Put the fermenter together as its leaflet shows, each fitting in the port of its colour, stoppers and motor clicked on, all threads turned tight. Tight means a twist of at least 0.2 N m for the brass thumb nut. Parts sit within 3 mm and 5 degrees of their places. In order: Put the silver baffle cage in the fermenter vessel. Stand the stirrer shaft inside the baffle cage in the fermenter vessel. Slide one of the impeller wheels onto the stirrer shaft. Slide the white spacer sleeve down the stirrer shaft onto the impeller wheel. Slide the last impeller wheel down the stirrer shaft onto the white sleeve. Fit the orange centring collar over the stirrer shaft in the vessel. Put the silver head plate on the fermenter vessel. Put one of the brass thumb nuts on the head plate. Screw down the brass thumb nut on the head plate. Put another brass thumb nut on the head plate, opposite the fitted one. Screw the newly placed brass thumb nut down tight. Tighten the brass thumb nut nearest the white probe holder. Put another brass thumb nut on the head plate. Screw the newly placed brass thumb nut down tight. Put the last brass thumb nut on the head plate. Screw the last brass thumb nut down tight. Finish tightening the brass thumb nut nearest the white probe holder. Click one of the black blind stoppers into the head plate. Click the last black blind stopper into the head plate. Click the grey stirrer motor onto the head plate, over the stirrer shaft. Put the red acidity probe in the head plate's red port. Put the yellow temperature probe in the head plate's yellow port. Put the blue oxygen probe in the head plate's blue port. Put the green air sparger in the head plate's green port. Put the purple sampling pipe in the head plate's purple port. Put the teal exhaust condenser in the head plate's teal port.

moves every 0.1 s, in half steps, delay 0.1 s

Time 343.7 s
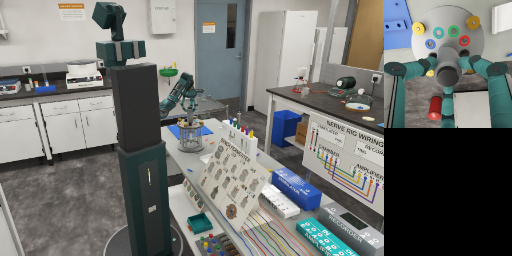C522 R496645689500600500477500403040t500471651i524514652m475514652e451631643

Rt500498500i501500499m499501499
Rt500494500i505503499m496503499
Rt500494501i506503500m495503500
hold
hold
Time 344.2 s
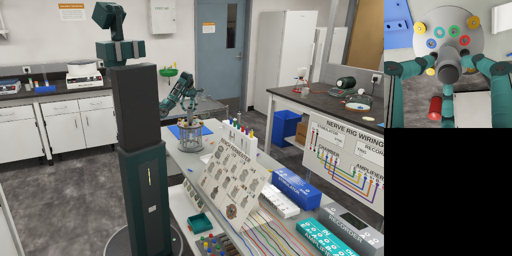C522 R496644689500600501477501403052t500465652i530517652m471517652e451631643

Rt500499500
R500500500m499501500
R500494500
R500478500
R500462500
R500458500
